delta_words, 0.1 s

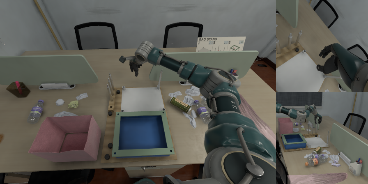R -20 472 572, 1 100 2, -36 -1 93, 33, tips 15 23 125, 24 71 126, 7 71 126, -10 41 66, -22 40 59. Base. Head -24 49. Camera 1469, 0 76 65, 100 0 0

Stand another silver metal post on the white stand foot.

R left 26 near 10 ccw 10 close 1t500500500i500500500m500500500r500500499l500500500
